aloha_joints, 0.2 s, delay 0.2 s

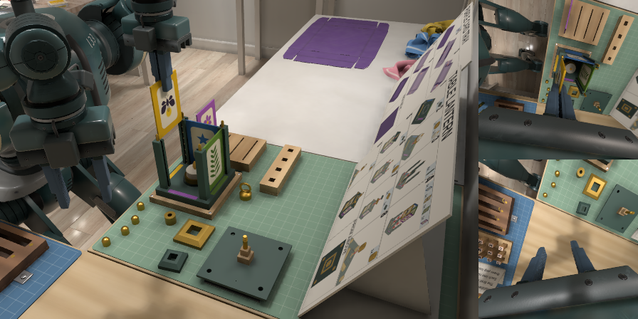R joints 137 60 -112 112 -62 100 -76, 376 -276 201, 0 0 -100, 82 58 0, 45. L joints 136 16 -99 100 134 -88 -11, 332 2 240, 0 0 -100, 100 -1 0, 2. Torso joints 256. Base. Camera 761 -589 563, -35 74 -57, 91 41 -3
[2.368, 0.282, -1.726, 1.749, 2.336, -1.532, -0.189, 0.02, 2.393, 1.050, -1.959, 1.955, -1.086, 1.740, -1.321, 0.41, 0.256, 0.000, 0.000, 0.000]

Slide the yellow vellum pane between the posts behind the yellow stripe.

[2.355, 0.284, -1.732, 1.767, 2.323, -1.514, -0.180, 0.04, 2.393, 1.049, -1.959, 1.955, -1.086, 1.740, -1.321, 0.41, 0.257, 0.000, 0.000, 0.000]
